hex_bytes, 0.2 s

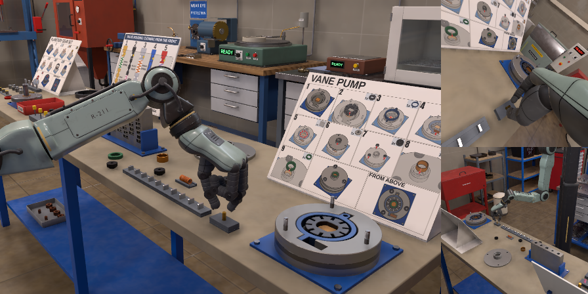R 6 377 790, 0 100 0, 94 0 -33, 4, tips 20 39 148, 21 72 149, 8 52 88, -14 49 78. Base. Camera 430, 0 31 95, 100 0 0

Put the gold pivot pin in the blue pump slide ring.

8058088917F280480DEA7800800800800800800800800800800800800800800800
